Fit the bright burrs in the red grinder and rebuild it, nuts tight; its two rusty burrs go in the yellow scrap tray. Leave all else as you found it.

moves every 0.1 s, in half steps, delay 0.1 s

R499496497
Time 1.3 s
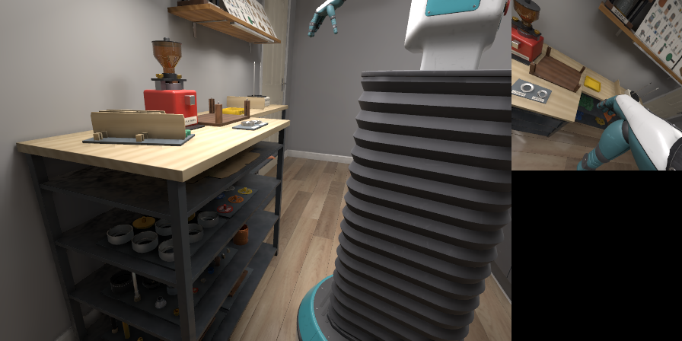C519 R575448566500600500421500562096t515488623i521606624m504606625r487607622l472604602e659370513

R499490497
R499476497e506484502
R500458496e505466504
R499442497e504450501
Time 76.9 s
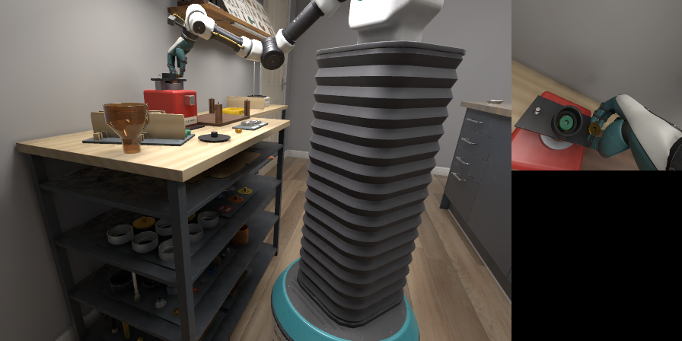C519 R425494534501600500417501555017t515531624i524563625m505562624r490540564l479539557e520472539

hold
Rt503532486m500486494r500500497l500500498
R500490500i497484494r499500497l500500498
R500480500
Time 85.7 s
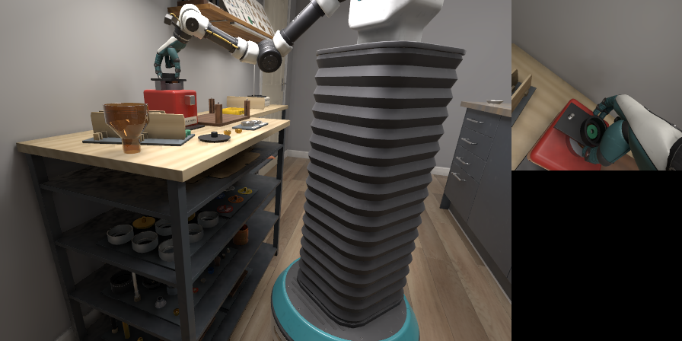C519 R419496521500600500407500537060t515509624i524584625m506585625r490540566l478539559e516476528

Rt500513500i500488500m500488500
hold
Rt500512500i500488500m500488500
Rt500505500i499498500m500499500
Rt501520497i498492499m500493498r500501498l501501498
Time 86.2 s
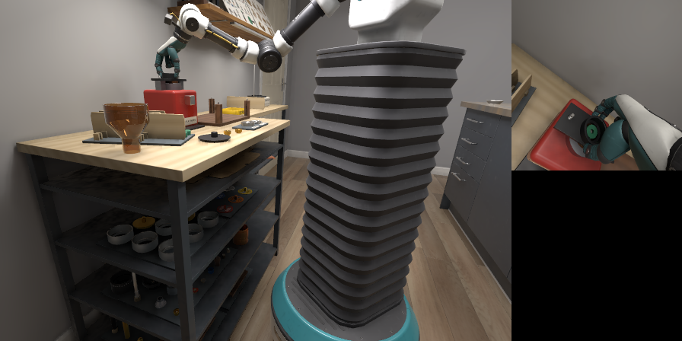C519 R419496521500600500407500537048t515514625i524577626m506577626r490540566l478539559e516476528

Rt503534492i498486497m500487496r500500497
R503488499t503537489i498483496m500484494l501501497
R503470499t503538488i498480495m500482494r500500497
R501452498t503537489m500481494r500500497l501500498
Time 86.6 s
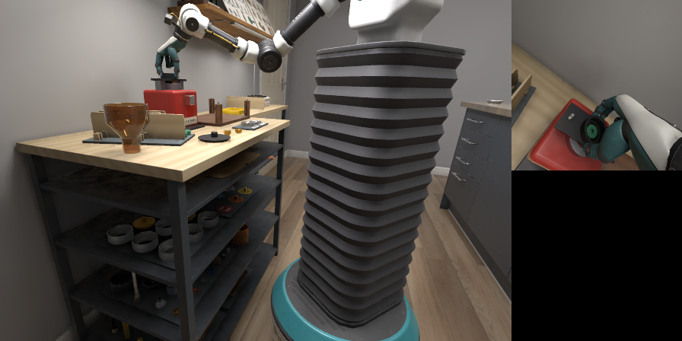C519 R419495521500600500407500537046t515516625i524577626m506577625r490540564l479540557e516476528

R501444498l500500498
R513454494r500500497l500500498
R533476485
R558498475r500501497l500501498
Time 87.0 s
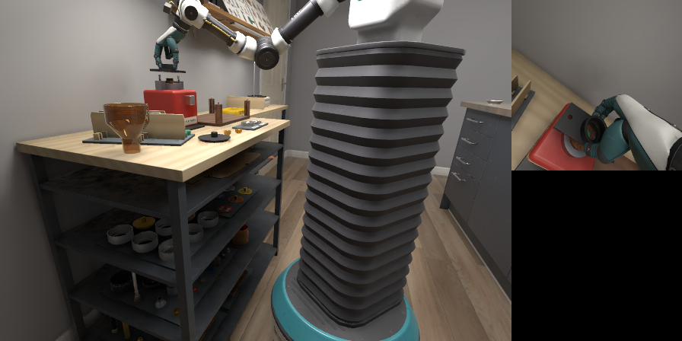C519 R420487521500600500407500537046t516516625i524576625m506577625r490540561l479540555e514473529

R581516466
R594526460
R601532456r500501498l500501498
R600536454
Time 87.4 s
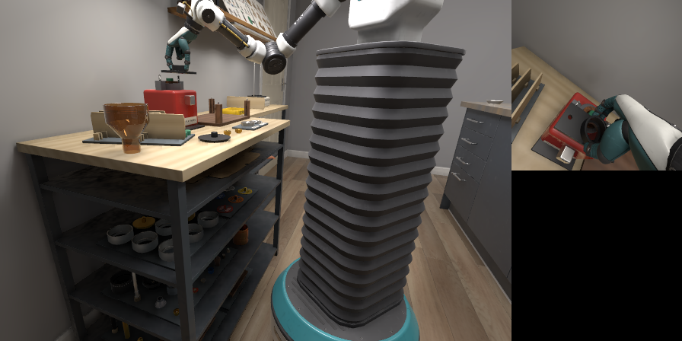C519 R434489515500600500407499537046t516516625i524576625m506577625r490541558l478541553e523478535

R600542454
R592550457r499501499
R585560461
R574576466
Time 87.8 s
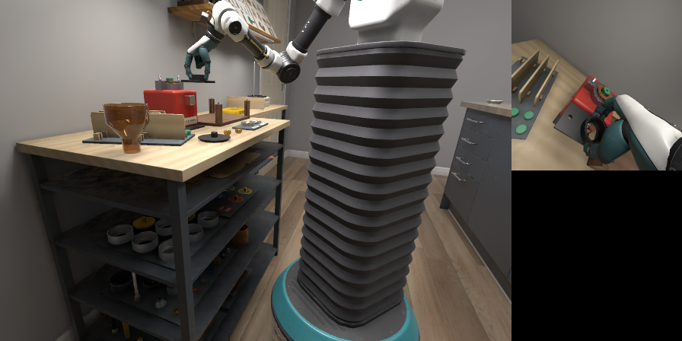C519 R453498507499600500407499537046t516516625i524576625m506577625r490542556l478542551e537487536

R557590472
R537602482
R519610490
R506606496
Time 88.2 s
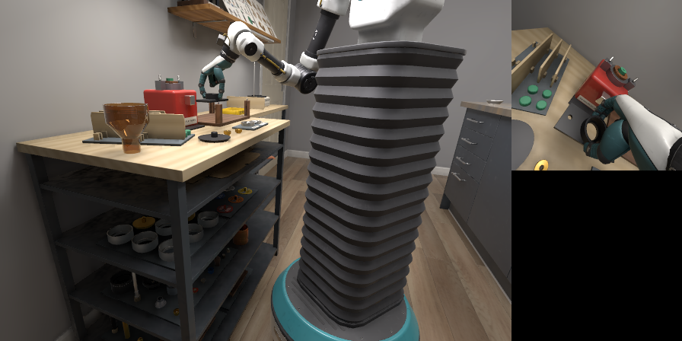C519 R465516502500600500407500537046t516516625i524576625m506577625r489542556l478542551e554497528

R503600499
R500576500
R501552498
R501532498
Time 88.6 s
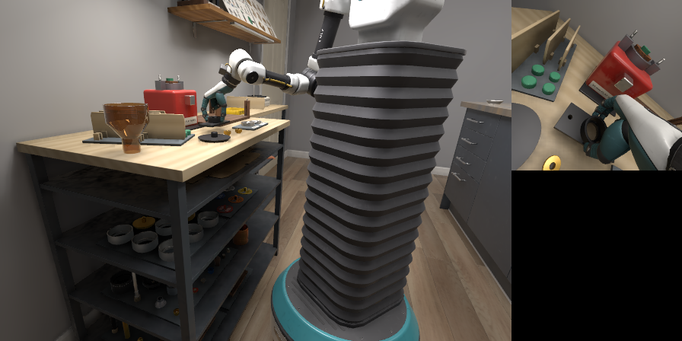C519 R466536502500600500407500537046t516516625i524576625m506577625r489542556l478542551e562499524

R501522498
R501514498
hold
hold
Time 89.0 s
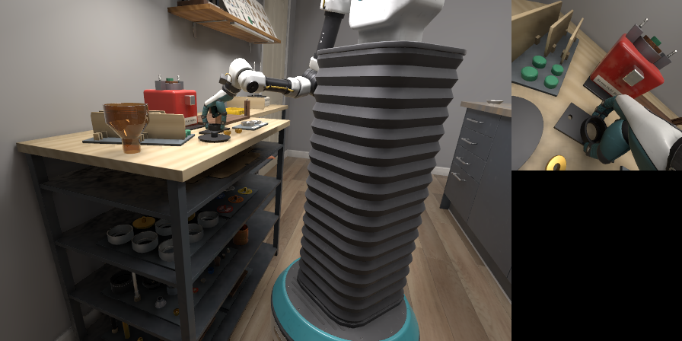C519 R466541502500600500407500537046t515516625i524576625m506577625r489542556l478542551e563500523

hold
Rt501520497i499490499m499491498
Rt500501500i500500501m500499500
Rt500498500i500502500m500502500
Rt500496500i500504500m501504500
Rt500490499i500510499m500510500r500499502l500499501
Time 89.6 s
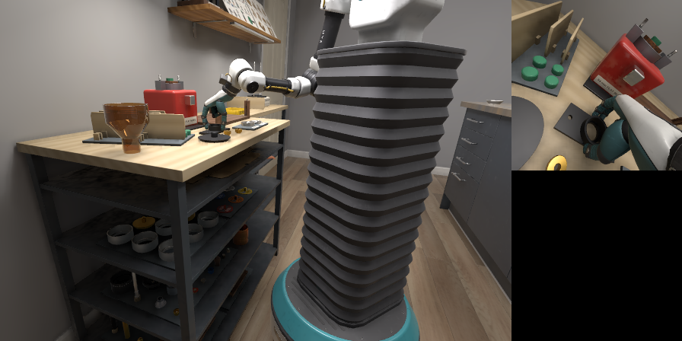C519 R466541501500600500407500537050t515513625i524578626m506579625r489542556l478542551e563500523

Rt500478498i500522499m500522499r501497503l501497503
Rt500480499i500521499m500520499r500499506l500499504
Rt500488500i500513500m500513500r500499504l501499503
Rr500500503l500501504
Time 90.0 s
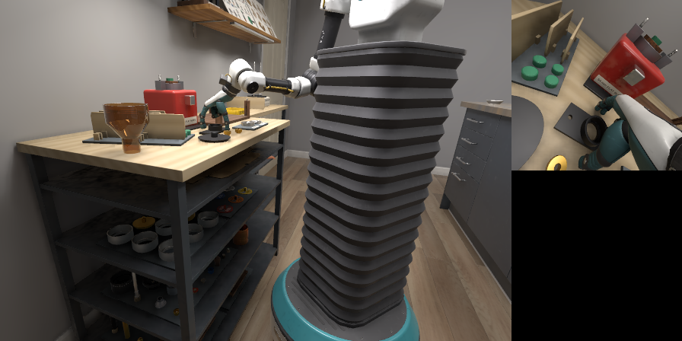C519 R466542502500600500407500537092t515492624i524600625m507599625r490540560l478540554e563500523

Rr500500502l501499504
Rr500500502l501499504
Rr500500502
R501486498r500500502
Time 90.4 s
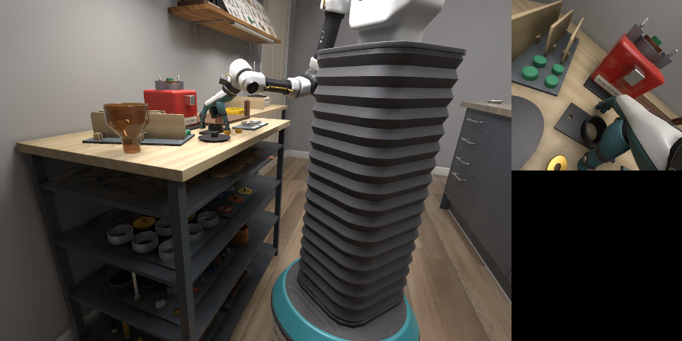C519 R466542501500600500407500537095t515492624i524601626m507601626r490540563l479539559e563500522

R501466498r500500502
R499436497
R498408499
R498390499
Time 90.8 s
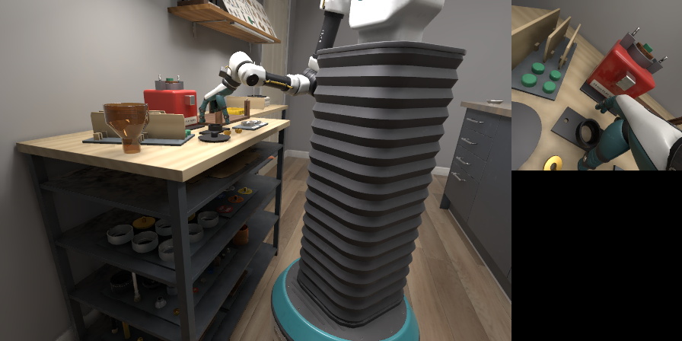C519 R466533501500600500407500537095t515492624i524601626m506601626r490540565l479539559e562499524

R496386500500500500500
R483388505
R463394514
R440406525
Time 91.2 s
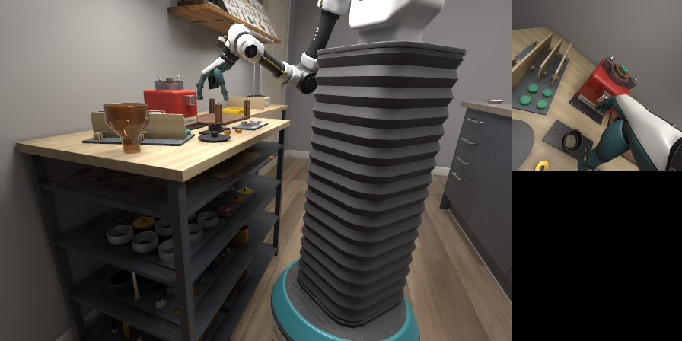C519 R463511502499600500407500537095t515492624i524601626m506601626r490540566l479539559e553496529

R424422532
R412434536
R407448538
R402458541
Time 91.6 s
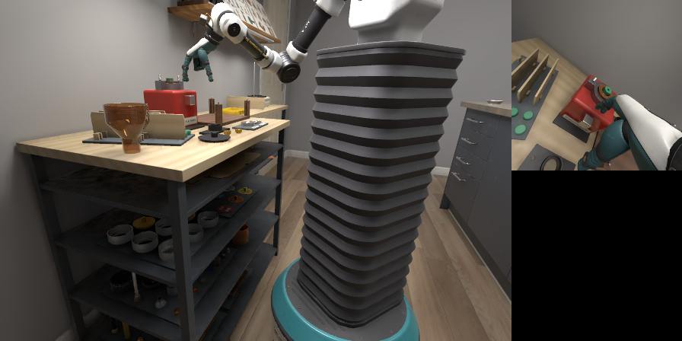C519 R448497509500600500407500537095t515492624i524601626m506601626r490540566l479539559e535485537

R401464542
R401476542
R407492538
R429514529
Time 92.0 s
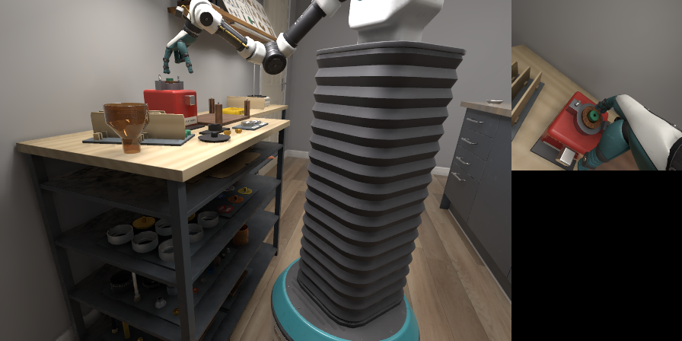C519 R428491518501600499407501537095t515492624i524601626m506601626r490540566l479539559e521477534

R460532517
R485536505
hold
hold
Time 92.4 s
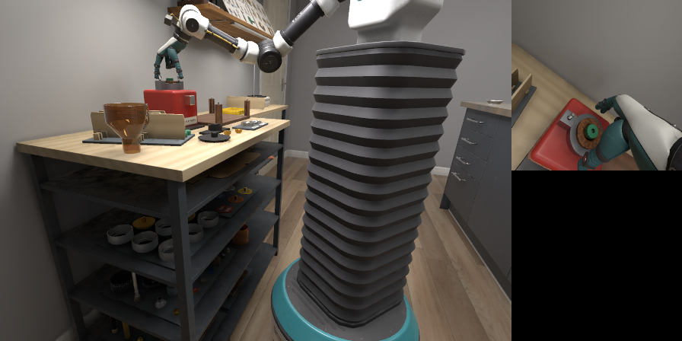C519 R419497521500600499407501537095t515492624i524601626m506601626r490540566l479539559e517476528

hold
hold
R503516499
R503532499
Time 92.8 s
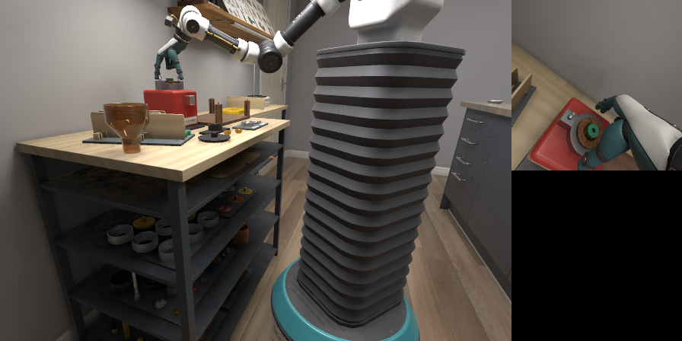C519 R419497521500600500407500537095t515492624i524601626m506601626r490540566l479539559e517476528

R503536499
R503524499502500501500
hold
hold
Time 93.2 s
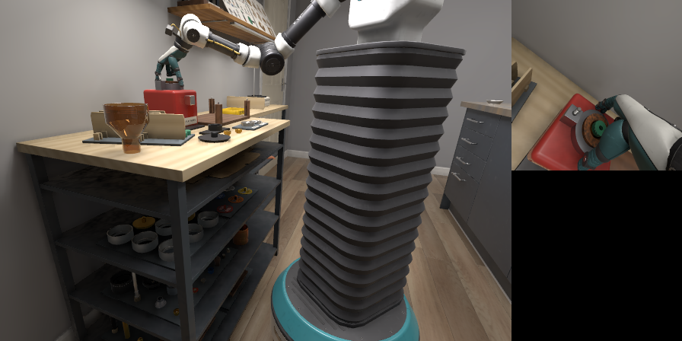C519 R419504521500600500407500537095t515492624i524601626m506601626r490540566l479539559e519478527

R503496499
R503496499
hold
Rt500512500i500489500m500489500
hold
Rt500511500i500491500m500489500
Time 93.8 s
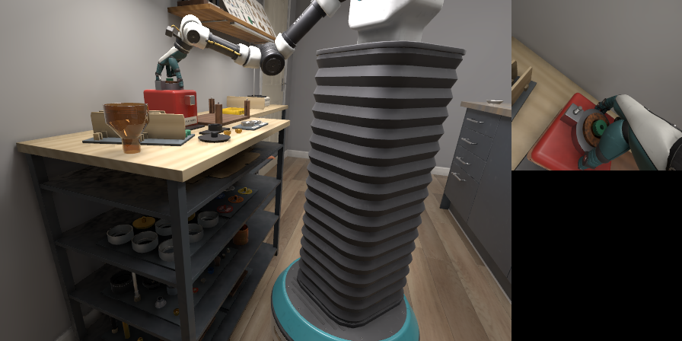C519 R419504521500600501407500537083t515497625i524595626m506596626r490540566l479539559e519479527

Rt500499500i500503500m500500499
Rt500519501i499493501m500492499r500500499l500500499
Rt502540498i498482501m500482498r500500497l500500497
Rt503555490i498474499m499474496l501500497
Rr500500497
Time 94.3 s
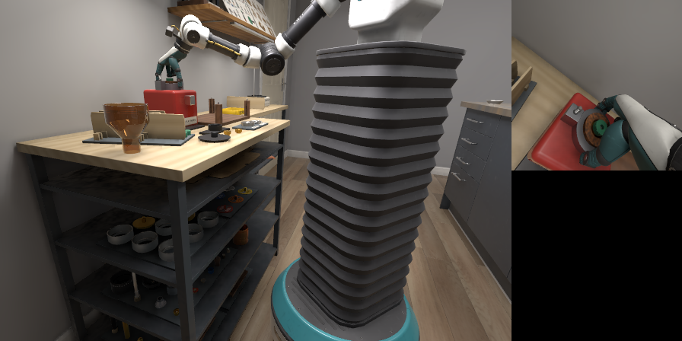C519 R419504521500600501407500537077t515501625i524593626m506593625r490540564l479539558e519479527

R503488499i498474498m500473495r500500497l501501497
R502476501m500473495
R500464500r500500497
R501456498i498474499r500501497l500500498
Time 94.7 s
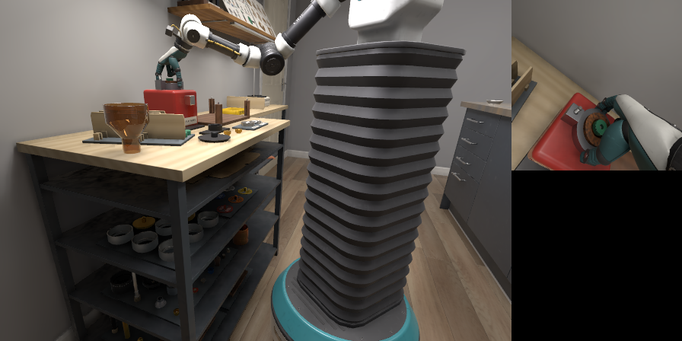C519 R420503521500600500407500537076t516502625i524592626m506593625r490540561l479540555e519478527

R503454499
R503456499
R503456499r500501498l500501498
R503458499
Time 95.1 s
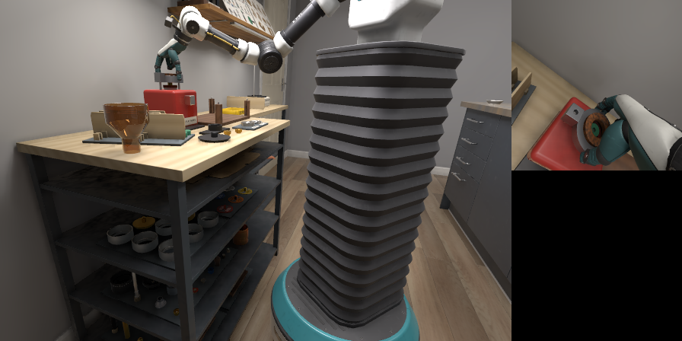C519 R419497521500600500407500537076t516502625i524592626m506592625r490541558l479540553e517476528

R502454501
R503456499r499501499l500501499
R510462495
R530478488
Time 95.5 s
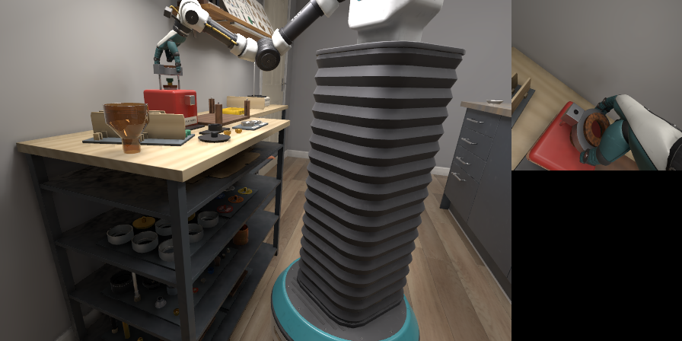C519 R419489521500600501407500537076t516502625i524592626m506593625r490541556l478541551e515474528

R553496477
R579514465
R594526458
R601532456
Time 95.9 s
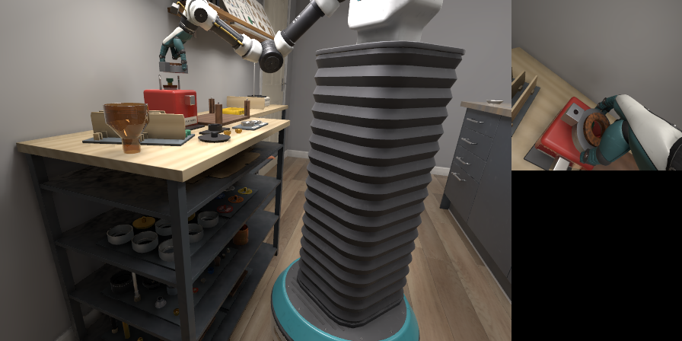C519 R428489517500600501407499537076t516502625i524592626m506593625r490542556l478542551e520477533

R601536456t501552489r500501500
R597538457
R592548457
R590558459
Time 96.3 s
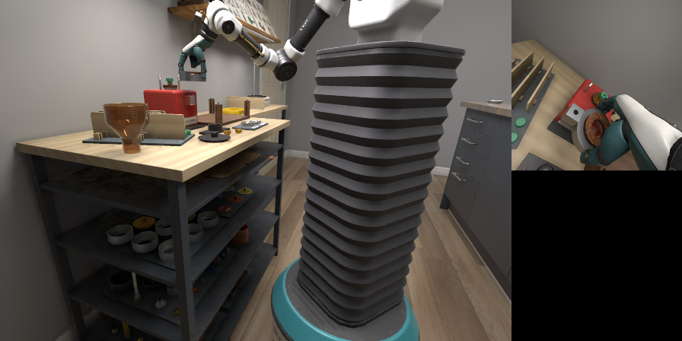C519 R448497509499600501407499537076t514502625i524592626m506593625r490542556l478542551e534484537

R577572464
R562586472500498500500
R539594480
R521598491
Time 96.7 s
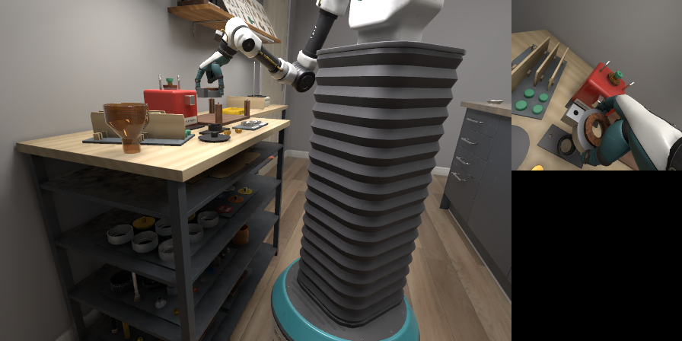C519 R463512503499600501407499537076t514502625i524592626m506593625r490543556l478542551e551495530

R508588495
R503568499
R501538498500500500500t504552489
R501516498
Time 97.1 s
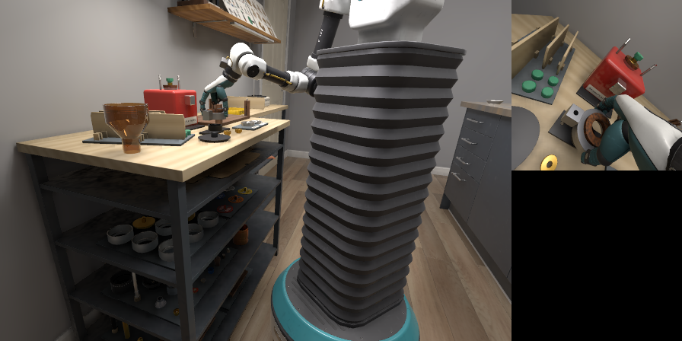C519 R466530502500600501407499536076t514502625i524592626m506593625r490543556l478542551e561499525

hold
hold
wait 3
R499492497
Rt505552489
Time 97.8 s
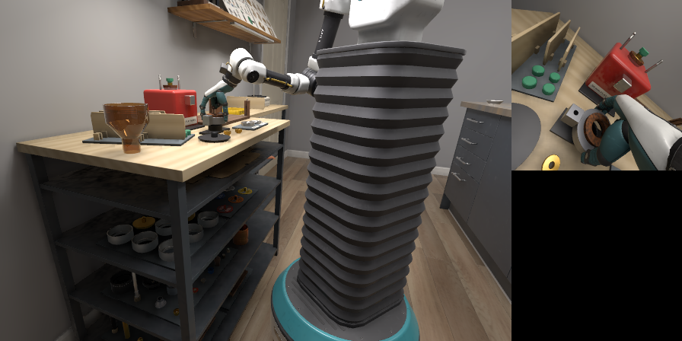C519 R466533502500600501407500536076t514502625i524592626m506593625r490543556l478542551e562499525

hold
hold
R503498497502502501500
R504502495503504499500
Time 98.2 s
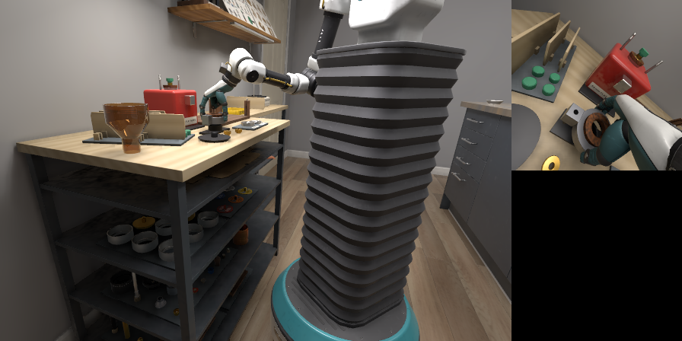C519 R466533501500600501407500536076t515502625i524592626m506593625r490543556l478542551e562499524

R504506495
R501506496
R501508498
R501506498
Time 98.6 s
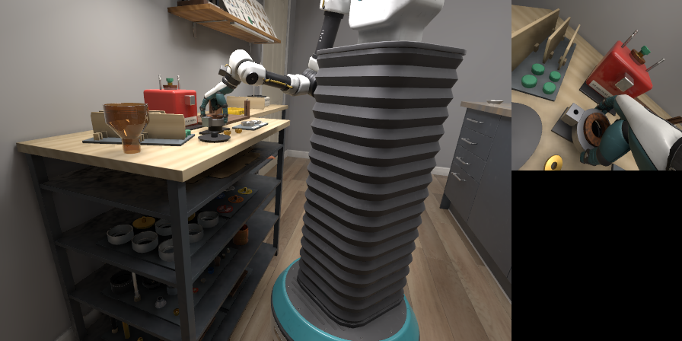C519 R466535501500600502407500538076t515502625i524592626m506593625r490543556l478542551e562500522

hold
hold
hold
R503504499
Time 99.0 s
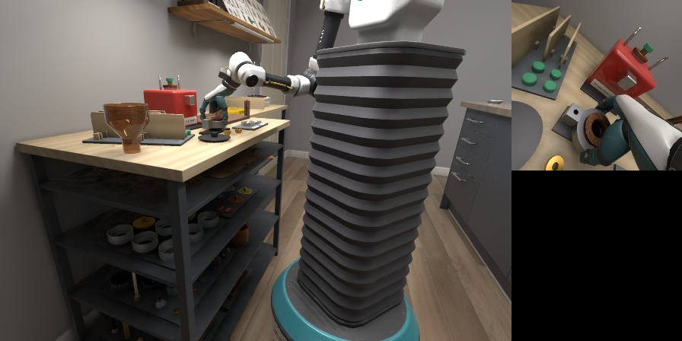C519 R466536501500600502407500538076t515502625i524592626m506593625r490543556l478542551e562500522

R503512499
R503514499
R501508496
R501502498
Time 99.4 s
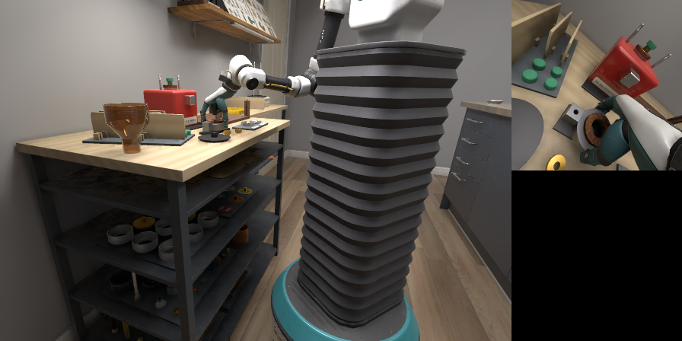C519 R466539501500600502407500538076t515502625i524592626m506593625r490543556l478542551e563500521

R501498498
hold
hold
R501500498t501527499i499487501m500486499
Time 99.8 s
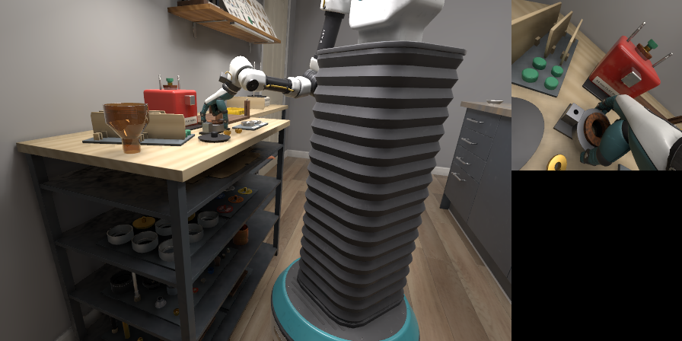C519 R466540501500600502407500538076t515502625i524592626m506593625r490543556l478542551e563500521

Rt501500500i500499500m500499500
Rt500498500i500502500m500502500
Rt500496500i500504500m500504500
Rt500494500i500506500m500508500r500499502l500499501
